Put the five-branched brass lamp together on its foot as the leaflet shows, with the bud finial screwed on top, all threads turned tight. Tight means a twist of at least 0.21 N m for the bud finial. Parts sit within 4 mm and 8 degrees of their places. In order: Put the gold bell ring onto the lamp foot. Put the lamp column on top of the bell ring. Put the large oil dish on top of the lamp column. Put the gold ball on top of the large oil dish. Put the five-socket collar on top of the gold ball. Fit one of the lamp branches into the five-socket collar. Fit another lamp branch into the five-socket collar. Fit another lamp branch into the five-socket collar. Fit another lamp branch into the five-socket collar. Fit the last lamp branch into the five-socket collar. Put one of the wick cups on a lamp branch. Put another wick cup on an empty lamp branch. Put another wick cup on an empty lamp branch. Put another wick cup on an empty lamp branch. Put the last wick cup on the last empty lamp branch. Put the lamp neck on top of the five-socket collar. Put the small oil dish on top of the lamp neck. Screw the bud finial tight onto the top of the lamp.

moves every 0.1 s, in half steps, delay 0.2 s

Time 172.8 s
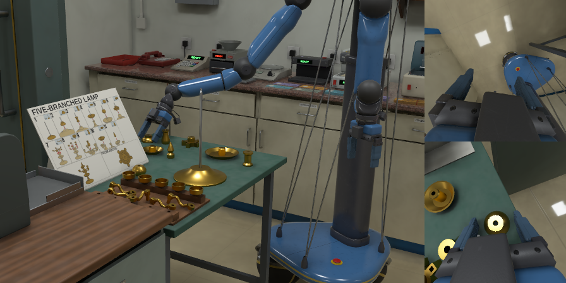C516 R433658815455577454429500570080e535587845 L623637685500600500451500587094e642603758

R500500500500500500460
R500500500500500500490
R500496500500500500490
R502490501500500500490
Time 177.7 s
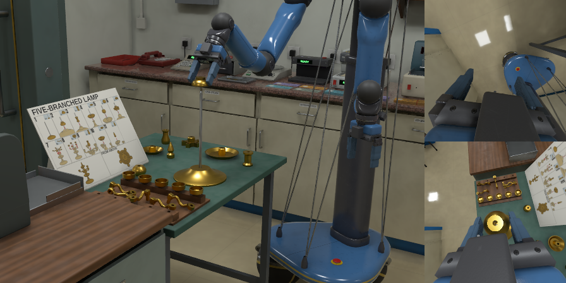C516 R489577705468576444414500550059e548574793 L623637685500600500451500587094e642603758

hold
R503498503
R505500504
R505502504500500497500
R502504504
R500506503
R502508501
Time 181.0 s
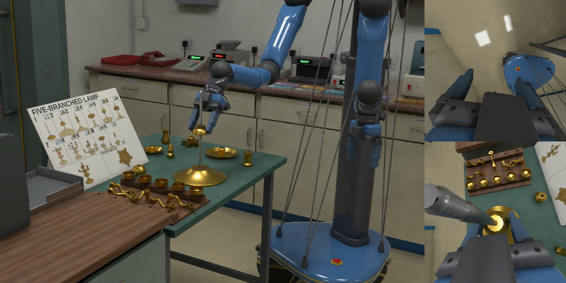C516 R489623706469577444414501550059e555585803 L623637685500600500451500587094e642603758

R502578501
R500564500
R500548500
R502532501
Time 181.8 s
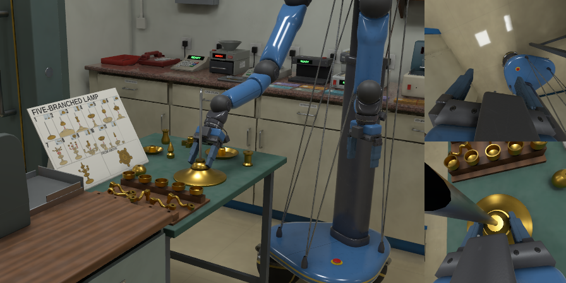C516 R489649706469577444414501550059e554583801 L623637685500600500451500587094e642603758

hold
hold
hold
hold
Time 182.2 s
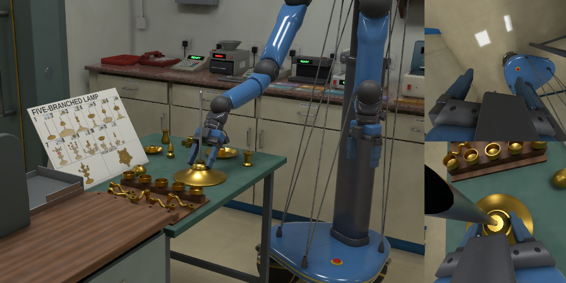C516 R489649706468577444414501550078e554583801 L623637685500600500451500587094e642603758

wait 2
R502496504
R505488510
R509476518
R513466524
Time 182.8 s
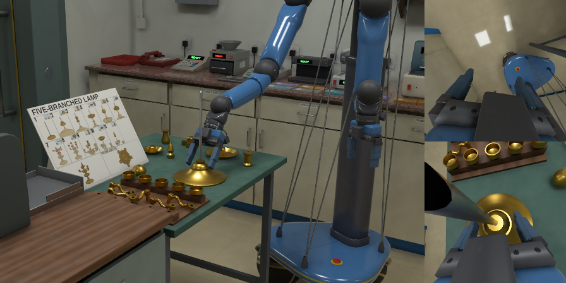C516 R490649706469577444414501550080e554584802 L623637685500600500451500587094e642603758

R518466528
R522470529499500502482
R533478536
R546484544497498503500
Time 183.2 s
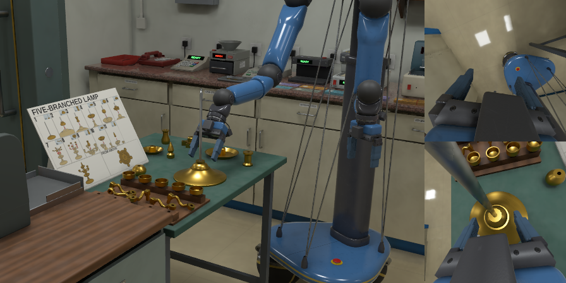C516 R493642712468577444414501550080e560590810 L623637685500600500451500587094e642603758

R560490553495498503500
R572492561495500503500
R578494566495500503500
R579496567495500503500
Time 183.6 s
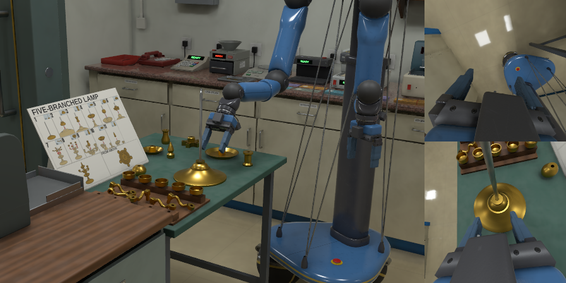C516 R504638722467575442413500550062e571599824 L623637685500600500451500587094e642603758

R578500566495500503500
R579502564495500503500
R578504563495500503500
R573504559495498503500
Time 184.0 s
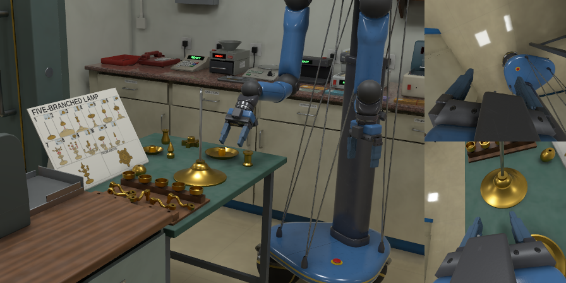C516 R521638737465571439413500550062e585603843 L623637685500600500451500587094e642603758

R564506549495498503500
R550508537
R532508522497500500500
R516508509497500500500
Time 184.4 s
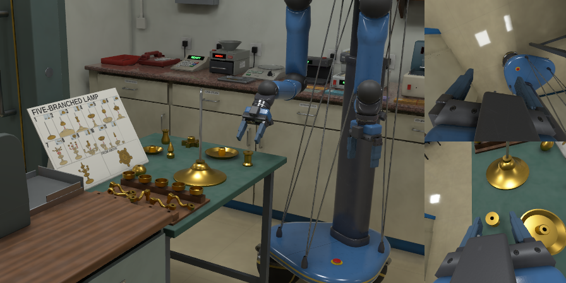C516 R536638749464568437413500550062e594602859 L623637685500600500451500587094e642603758

R506506502499500502500
hold
R501502498
hold
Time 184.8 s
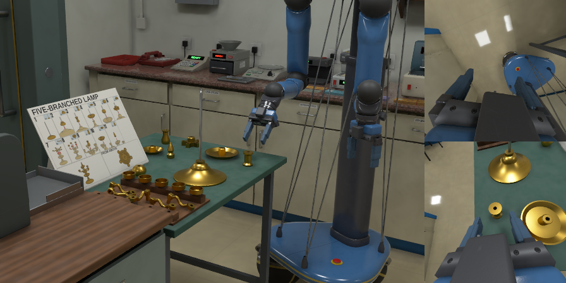C516 R539640751463567436413500550062e595602862 L623637685500600500451500587094e642603758

R500500500
hold
hold
R498504496
R493512489
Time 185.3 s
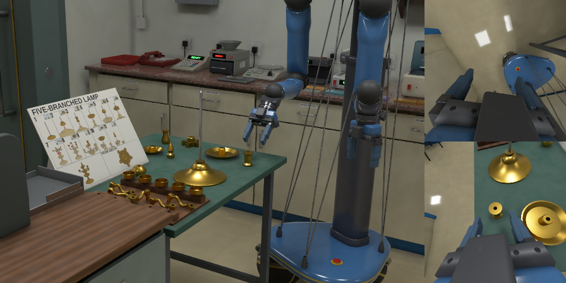C516 R539640751463567436413500550062e594602862 L623637685500600500451500587094e642603758

R486522480
R481530470498500499500
R479536466
R480534468
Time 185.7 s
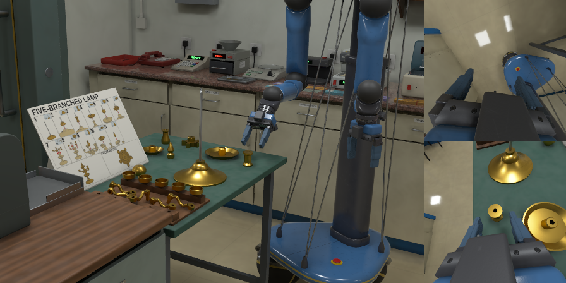C516 R537645747463567435413500550062e592603857 L623637685500600500451500587094e642603758

R485524477
R492514488
R497506495
hold
